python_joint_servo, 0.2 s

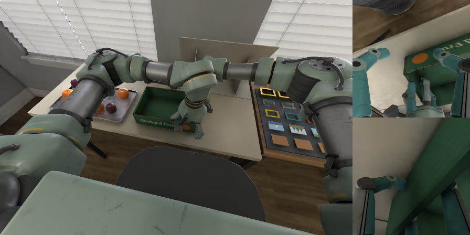R joints 92 11 -107 84 -109 83 138, 515 7 15, 0 7 -100, -1 100 7, 5, tips 0 -17 133, 6 4 132, -5 4 132. L joints 84 16 -84 120 -138 122 160, 380 19 87, 6 1 -100, -15 99 0, 88, tips 0 52 147, 45 -26 147, -46 -26 145. Torso joints 259. Base. Head 12 54. Camera 95 15 525, 58 12 -81, 20 -98 0
right.servo_j([1.603, 0.189, -1.860, 1.470, -1.903, 1.449, 2.405])
right.gripper.move(0.005)
right.move_thumb(0.000, -0.017, 0.133)
right.move_index(0.006, 0.004, 0.132)
right.move_middle(-0.005, 0.004, 0.132)
left.servo_j([1.472, 0.287, -1.461, 2.098, -2.405, 2.127, 2.786])
left.gripper.move(0.088)
left.move_thumb(0.000, 0.052, 0.147)
left.move_index(0.045, -0.026, 0.147)
left.move_middle(-0.046, -0.026, 0.145)
torso.move(0.259)
base.move(0.000, 0.000, 0.000)
head.move(0.205, 0.938)

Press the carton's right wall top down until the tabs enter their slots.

right.servo_j([1.610, 0.191, -1.858, 1.476, -1.899, 1.453, 2.407])
right.gripper.move(0.003)
right.move_thumb(0.000, -0.018, 0.133)
right.move_index(0.006, 0.005, 0.132)
right.move_middle(-0.005, 0.005, 0.132)
left.servo_j([1.510, 0.279, -1.429, 2.058, -2.319, 2.181, 2.736])
left.gripper.move(0.089)
left.move_thumb(0.000, 0.051, 0.147)
left.move_index(0.046, -0.026, 0.147)
left.move_middle(-0.045, -0.028, 0.150)
base.move(0.000, 0.000, -0.001)
head.move(0.204, 0.938)
